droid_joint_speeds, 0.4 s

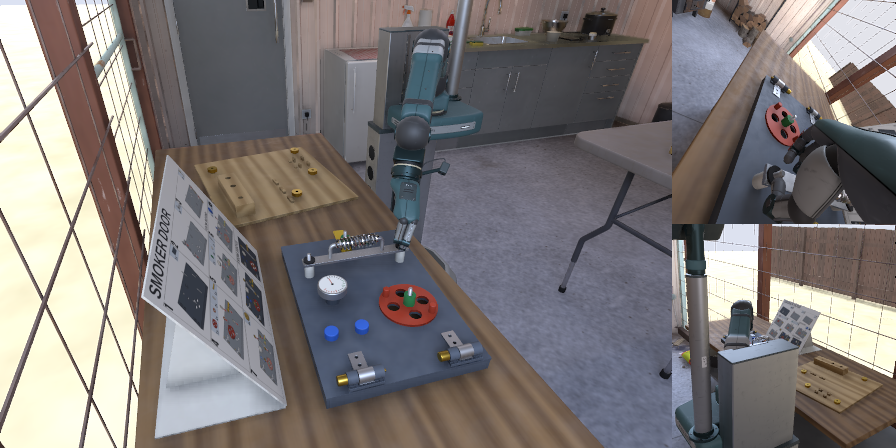R joints 34 58 58 27 -10, 689 -420 73, -5 -10 -99, 90 -44 0, 14, tips 17 26 106, 17 67 107, 6 43 73. Torso joints 630. Base. Camera 1330 -804 581, -80 29 -53, 33 94 1

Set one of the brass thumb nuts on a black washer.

[0.00, -0.14, -0.10, 0.25, 0.00, 0.86, 0.000, 0.000, 0.000, 0.000, 0.000, 0.000, 0.000, 0.002, 0.003, 0.000, 0.000, 0.000, 0.000]
